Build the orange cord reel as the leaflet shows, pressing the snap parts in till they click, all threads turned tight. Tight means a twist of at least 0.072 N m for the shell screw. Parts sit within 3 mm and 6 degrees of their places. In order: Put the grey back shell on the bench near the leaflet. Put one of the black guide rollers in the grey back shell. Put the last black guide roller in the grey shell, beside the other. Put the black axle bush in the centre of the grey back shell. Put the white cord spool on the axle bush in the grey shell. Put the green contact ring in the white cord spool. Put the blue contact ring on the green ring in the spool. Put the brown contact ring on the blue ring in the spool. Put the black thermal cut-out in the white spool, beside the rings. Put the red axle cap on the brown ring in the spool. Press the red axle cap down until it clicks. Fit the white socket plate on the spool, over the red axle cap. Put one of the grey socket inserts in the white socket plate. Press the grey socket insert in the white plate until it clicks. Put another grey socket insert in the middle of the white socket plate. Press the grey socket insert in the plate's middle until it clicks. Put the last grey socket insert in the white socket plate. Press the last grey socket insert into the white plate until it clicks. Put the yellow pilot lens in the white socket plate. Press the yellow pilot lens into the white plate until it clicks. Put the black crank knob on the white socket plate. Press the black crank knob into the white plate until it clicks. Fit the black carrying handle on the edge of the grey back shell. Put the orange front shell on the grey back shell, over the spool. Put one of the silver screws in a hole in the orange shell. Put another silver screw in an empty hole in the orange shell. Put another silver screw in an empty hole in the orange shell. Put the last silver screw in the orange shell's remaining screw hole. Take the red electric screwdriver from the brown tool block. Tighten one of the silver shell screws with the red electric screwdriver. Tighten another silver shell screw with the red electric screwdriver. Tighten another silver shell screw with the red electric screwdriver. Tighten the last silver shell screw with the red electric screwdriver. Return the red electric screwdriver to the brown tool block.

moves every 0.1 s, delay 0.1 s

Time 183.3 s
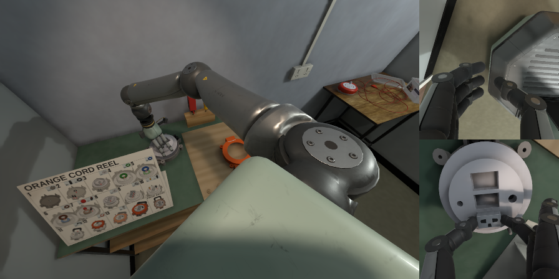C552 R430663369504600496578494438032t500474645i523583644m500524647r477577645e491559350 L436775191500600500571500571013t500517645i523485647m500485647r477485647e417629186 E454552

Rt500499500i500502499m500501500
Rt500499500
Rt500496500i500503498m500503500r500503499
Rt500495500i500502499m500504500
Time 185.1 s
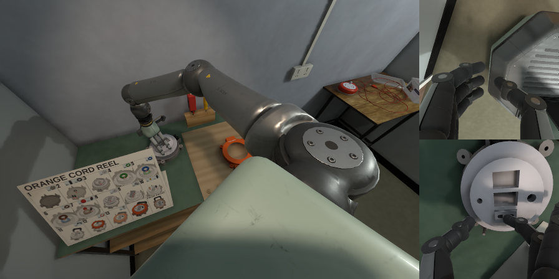C552 R425662373496600504578506438041t500469645i523597634m500528646r477598632e493558351 L436775191500600500571500571013t500517645i523485647m500485647r477485647e417629186 E454552

R502511500i500504497m500501501r500501500
R501513501m500502502r500501500
R501513501m500503503
hold
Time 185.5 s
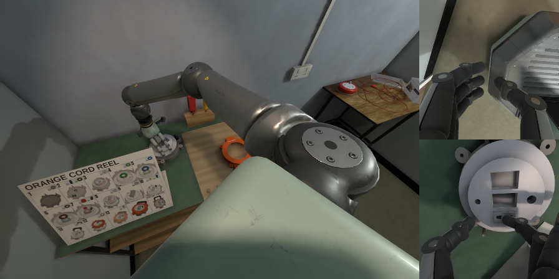C552 R424663374496600504578506438040t500469645i523601631m500528644r477602629e491559351 L436775192500600501571500571013t500517645i523485647m500485647r477485647e416629187 E454552

R502510501m500503504
R502503501m500504505
R501494501
R502489501m500505504
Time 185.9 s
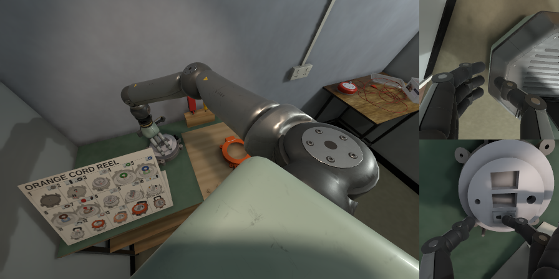C552 R424663374496600504578505438040t500469645i523602629m500527645r477602630e491559351 L436775192500600500571500571013t500517645i523485647m500485647r477485647e417629187 E454552

R502486499
R502489498m500499499
Rm500497498
R501499499
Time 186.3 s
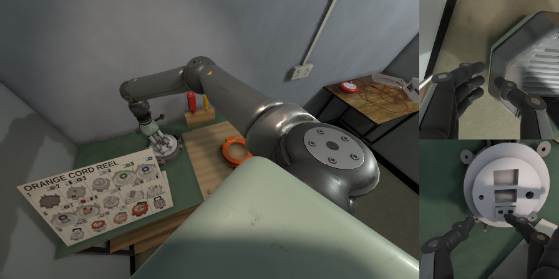C552 R425658373495600504578506438045t500469645i523602629m500532649r477602630e494556352 L436775191500600500571500571013t500517645i523485647m500485647r477485647e417629185 E454552

Rr500500499
hold
Rr500501499
R506495499r500504496
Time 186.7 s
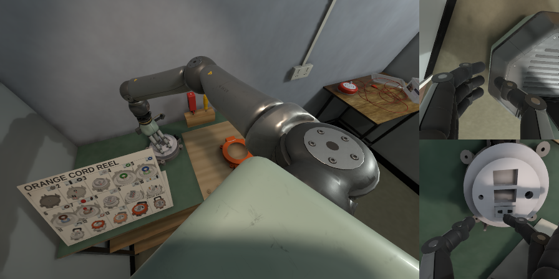C552 R425658373495600504578506438042t500469645i523602629m500529647r477600631e494556352 L436775191500600500571500571013t500517645i523485647m500485647r477485647e417629186 E454552

R512488498500501500500r500504496
R522488496499503500500
R534493495499504500500r500504497
R543498494499505499500e537493515
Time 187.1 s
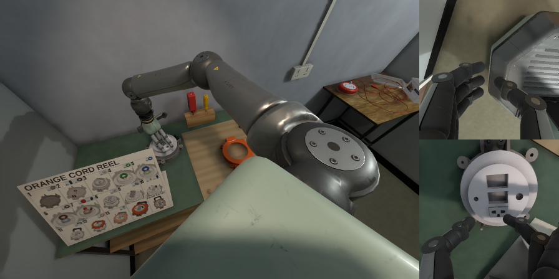C552 R430655372496600504577506436042t500469645i523602629m500529647r477600632e500554355 L436775191500600500571500571013t500517645i523485647m500485647r477485647e417629186 E454552

R548502493499506499500r500503497
R551505492499507499500r500501499
R551505493499507499500
R551504493499506499500
